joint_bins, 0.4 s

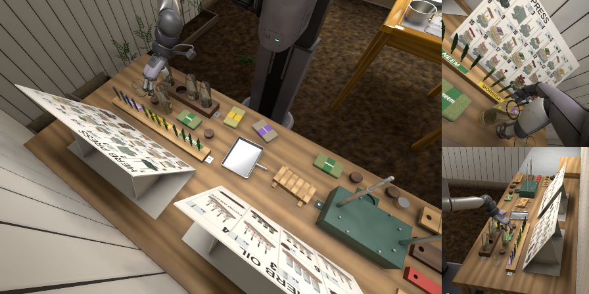R joints 129 52 52 106 77 60 -113, 552 -188 117, 0 0 -100, 98 -17 0, 52, tips 12 7 104, 20 71 106, 5 72 106, -9 34 55. Torso joints 660. Base. Camera 863 277 652, -40 -28 -87, -58 82 0

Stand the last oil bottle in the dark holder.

124 128 125 129 122 124 133 167 128 128 128 128 128 128 128 128 128 128 128 128 128 128 128 128
